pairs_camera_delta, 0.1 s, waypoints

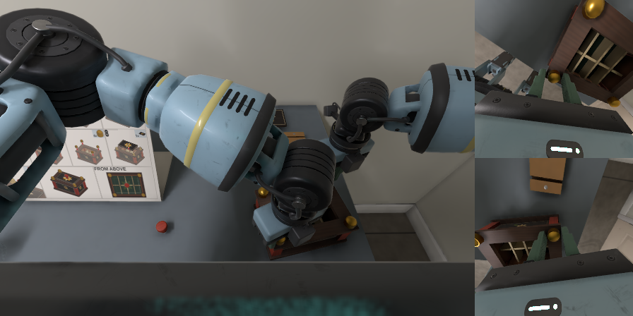R 213 46 546, 0 64 77, 93 -28 23, 31. L 84 155 453, -1 64 77, 90 -33 29, 32. Base. Head 0 50. Camera 542, 0 -64 -77

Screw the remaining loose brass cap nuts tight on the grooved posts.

R: position x=+0 y=-1 z=-2 rotation rx=+0.0 ry=-19.0 rz=-22.6 | L: rotation rx=+0.3 ry=-18.6 rz=-22.9 | base forward=+0 left=+0 turn_left=+0.0 | head pan=+0.2 tilt=-0.1
